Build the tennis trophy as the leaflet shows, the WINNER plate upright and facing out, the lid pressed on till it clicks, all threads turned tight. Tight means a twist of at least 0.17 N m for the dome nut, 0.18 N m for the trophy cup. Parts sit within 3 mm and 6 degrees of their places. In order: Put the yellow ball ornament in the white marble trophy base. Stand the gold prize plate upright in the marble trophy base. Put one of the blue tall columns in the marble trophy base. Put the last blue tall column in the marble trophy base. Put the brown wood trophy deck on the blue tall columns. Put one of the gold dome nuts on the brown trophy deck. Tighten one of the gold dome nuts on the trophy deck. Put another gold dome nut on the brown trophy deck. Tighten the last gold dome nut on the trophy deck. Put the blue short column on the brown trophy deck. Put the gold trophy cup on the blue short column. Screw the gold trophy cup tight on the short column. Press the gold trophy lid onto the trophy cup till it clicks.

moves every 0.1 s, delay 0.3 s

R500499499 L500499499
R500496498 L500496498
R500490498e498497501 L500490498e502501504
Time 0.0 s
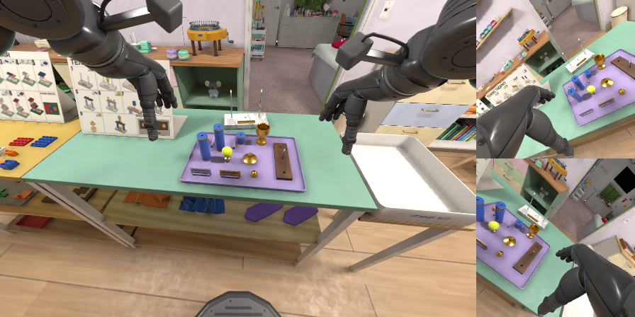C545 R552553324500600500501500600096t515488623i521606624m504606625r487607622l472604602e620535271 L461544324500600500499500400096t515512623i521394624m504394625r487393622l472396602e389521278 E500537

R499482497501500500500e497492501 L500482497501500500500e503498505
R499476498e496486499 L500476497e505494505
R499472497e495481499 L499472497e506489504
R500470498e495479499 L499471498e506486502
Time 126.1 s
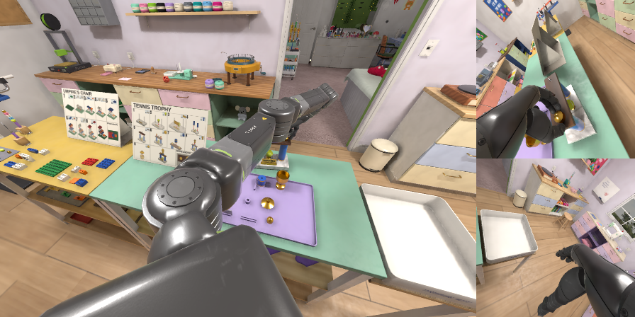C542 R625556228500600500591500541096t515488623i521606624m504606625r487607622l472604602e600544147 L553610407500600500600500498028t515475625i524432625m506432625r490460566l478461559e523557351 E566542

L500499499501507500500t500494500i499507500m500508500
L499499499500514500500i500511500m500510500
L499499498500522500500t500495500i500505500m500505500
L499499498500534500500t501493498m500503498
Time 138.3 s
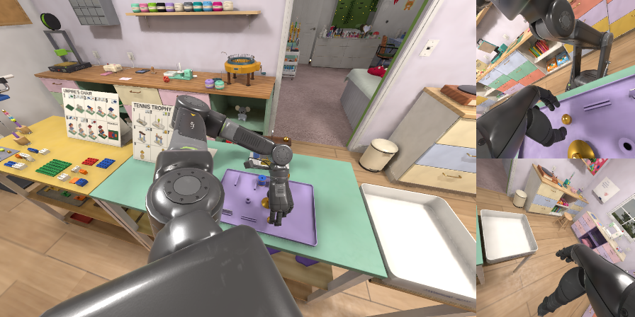C542 R625556228500600500591500541096t515488623i521606624m504606625r487607622l472604602e601544148 L528638325500600500500500600042t515482624i524425626m506425625r490460566l479461560e463558361 E566542

hold
hold
hold
L500499500
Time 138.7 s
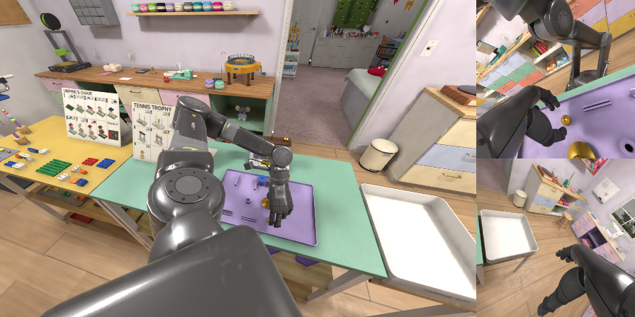C542 R625556228500600500591500541096t515488623i521606624m504606625r487607622l472604602e601544148 L528638325500600500500500600042t515482624i524425626m506425625r490460566l479461560e463558361 E566542

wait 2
L500501500i500502500m500501500
L500511500t500495500i500506500m500505500
L500520500
L500521499i500506500m500505500
L501514500t500496500i500506500m500505500
L500507499i500506500m500505500
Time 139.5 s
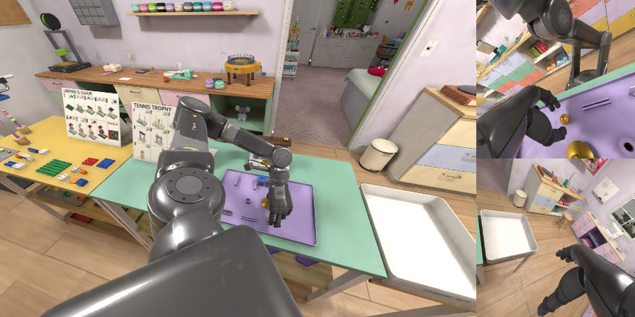C542 R625556228500600500591500541096t515488623i521606624m504606625r487607622l472604602e601544148 L528642325500600500500500600035t515479624i524429626m506428625r490460566l479461560e465560362 E566542

Lt500496500i500506500m500505500
Lt500496500i500506500m500505500
Lt500496500i500506500m500505500
Lt500499500i500507500m500505500
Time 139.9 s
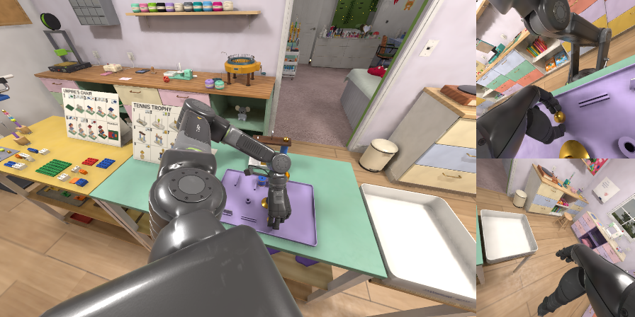C542 R625556228500600500591500541096t515488623i521606624m504606625r487607622l472604602e601544148 L528646325500600500500500600025t515475624i524436626m506434625r490460566l479461560e466561362 E566542

Lt500501500i500501499m500506500
Lt500497499i499504498m500501499
Lt501491498i499504498m500501498r500500498l500500499
Lt501487497i499505499m500501498r500500497l500500497
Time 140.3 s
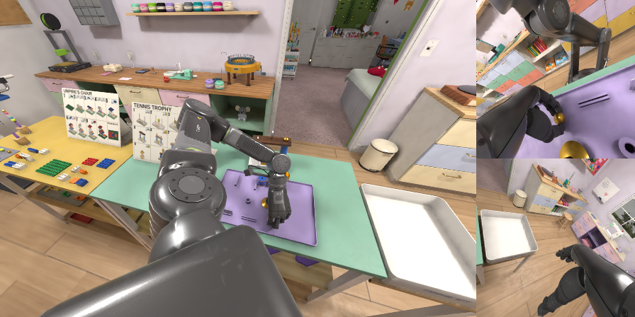C542 R625556228500600500591500541096t515488623i521606624m504606625r487607622l472604602e601544148 L528646325500600500500500600020t515475625i524441626m506439626r490460566l479461560e466561362 E566542

L500495500500498500500t501490498
L500488500500495500500m500503499r500500497
L500480503500488500500t501493499i499506498m500504499r500500497l501499498
L499476509500480500500l501499498
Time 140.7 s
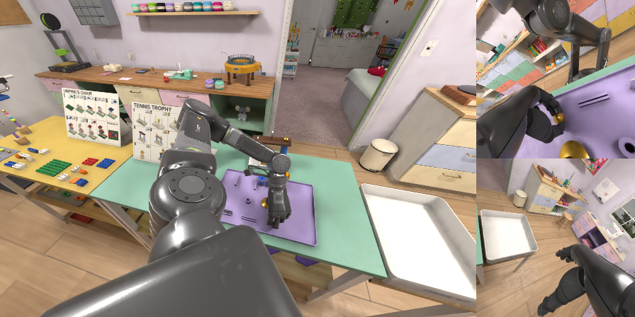C542 R625556228500600500591500541096t515488623i521606624m504606625r487607622l472604602e601544148 L528646325500600500499500600018t515472624i524440626m506438625r490460564l478460557e466561362 E566542

L498476516500472500500r500500497l501499498
L498479522500468500500t501491498m500503499r500500497l500500498
L498481525500467500500
L498483527500467500500r500499498l500500498
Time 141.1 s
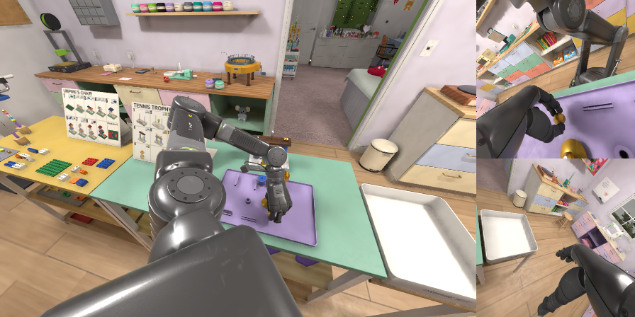C542 R625556228500600500591500541096t515488623i521606624m504606625r487607622l472604602e601544148 L528638329500600500475500597018t515473624i524441626m506439625r490460561l479459555e456557360 E566542

L498483527500468500500l500499498
L498483527500468500500
L498482528501467500500t501490498r500499499
L498483528501467500500r500499498l500499499
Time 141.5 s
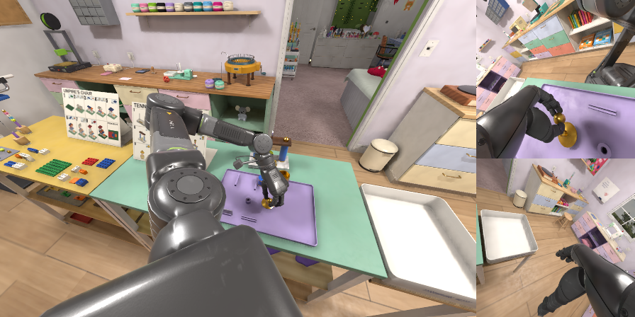C542 R625556228500600500591500541096t515488623i521606624m504606625r487607622l472604602e601544147 L527631339499600500436500577018t515473624i524441626m507439625r490459558l479459553e444553355 E566542

L498483527500467500500
L498483526500468500500r499499499e480494487
L498482527500467500500i499506498m499504498r499499499
L499483527500467500500
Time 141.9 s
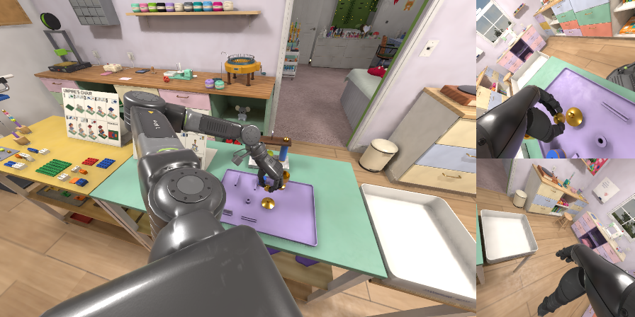C542 R625556228500600500591500541096t515488623i521606624m504606625r487607622l472604602e601544148 L526625350499600500409500542018t515472624i524441626m507439625r490458557l478458551e435549350 E566542

L499483527500467500500
L499483527501468500500t502489497
L498483527501468500500r500499500
L498482527500467500500e497500497
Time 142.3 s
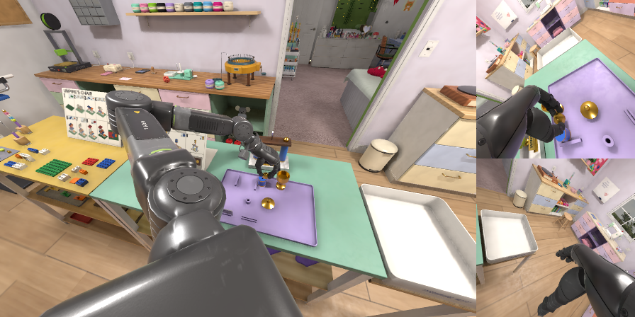C542 R625556228500600500591500541096t515488623i521606624m504606625r487607622l472604602e601544147 L526619361500600499400500499017t515472624i524441626m506439625r490457556l478458551e430547346 E566542

L498482527500466500500e498503499
L499482527500467500500
L499482527500467500500
L499483527500467500500
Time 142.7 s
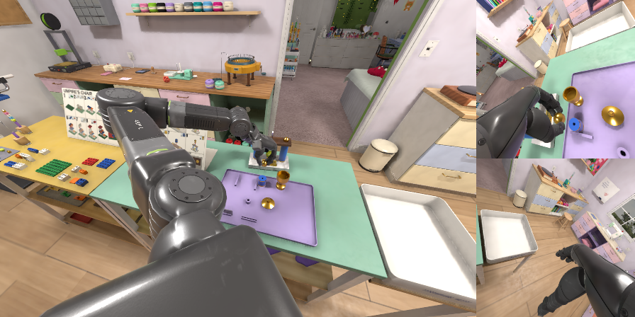C542 R625556228500600500591500541096t515488623i521606624m504606625r487607622l472604602e601544148 L524611373500600500413500451017t515472624i524441626m506439625r490457556l478458551e428546344 E566542

L499483527500467500500
L499483527500467500500
L499483528500467501500
L499484528500467501500
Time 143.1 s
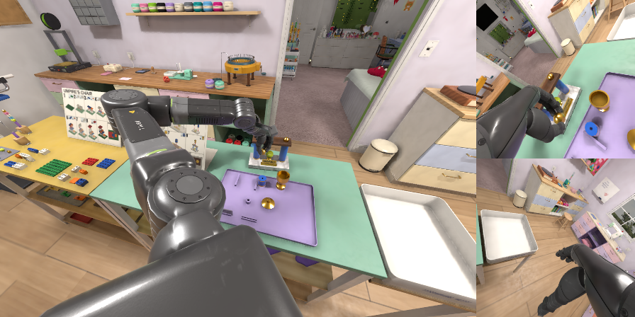C542 R625556228500600500591500541096t515488623i521606624m504606625r487607622l472604602e601544147 L524606383500600499437500422017t515472624i524441626m506439625r490457556l478458551e431547347 E566542

L499486528500467501500
L498488528501467501500
L498491529501467501500
L498496530500467500500
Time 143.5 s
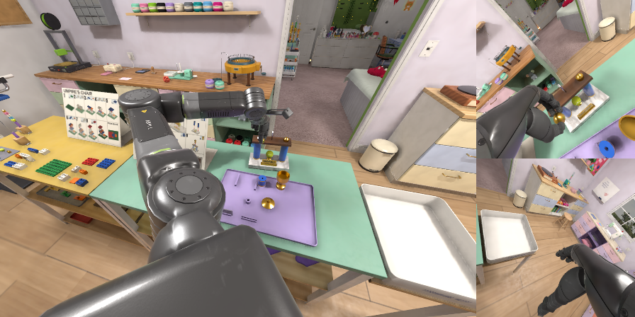C542 R625556228500600500591500541096t515488623i521606624m504606625r487607622l472604602e601544147 L523600394501600499478499403017t515472624i524441626m506439625r490457556l478458551e440549352 E566542

L499505527500468500500
L499514522500469501500
L499519513500474501500
L500518506501480501500
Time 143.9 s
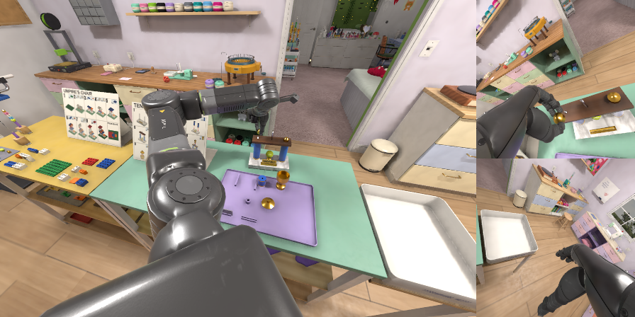C542 R625556228500600500591500541096t515488623i521606624m504606625r487607622l472604602e601544147 L522598406501600499522499402017t515472624i524441626m506439625r490457556l478458551e451553358 E566542

L500513501501488500500
hold
hold
hold
